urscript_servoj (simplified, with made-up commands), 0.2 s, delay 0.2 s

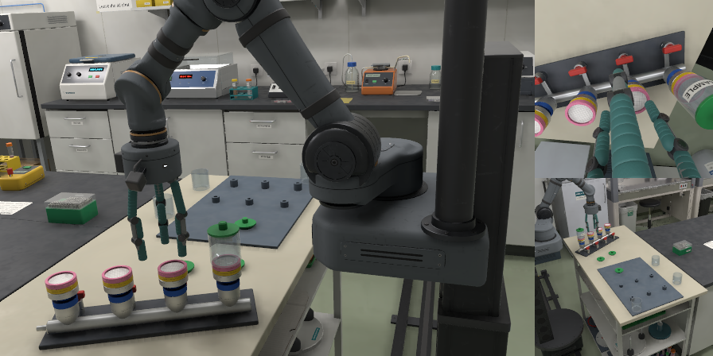R joints -73 73 25 111 -13 50 21, 446 150 153, 1 0 -100, -56 -83 0, 67. Torso joints 770. Base. Camera -51 910 564, 33 -89 -31, -94 -33 -6
servoj([-1.2795, 1.2814, 0.4380, 1.9444, -0.2288, 0.8774, 0.3635])
rq_move(122)
set_torso([0.770])
set_base([0.000, 0.000, 0.0000])

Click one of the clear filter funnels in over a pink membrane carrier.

servoj([-1.1968, 1.2330, 0.4704, 1.8582, -0.2466, 0.9430, 0.3091])
